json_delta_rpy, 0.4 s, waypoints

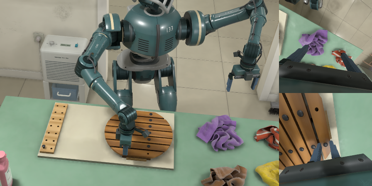R 585 -214 835, 0 0 -100, 97 -25 0, 27. L 438 338 1018, 0 0 -100, 0 100 0, 110. Base. Camera 1766 -457 2218, -73 18 -66, 18 98 6

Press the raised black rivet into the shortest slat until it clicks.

{"right": {"position": {"x": 4.1, "y": -1.0, "z": 5.9}}, "base": {"forward": 0.0, "left": -0.1, "turn_left": 0.0}}
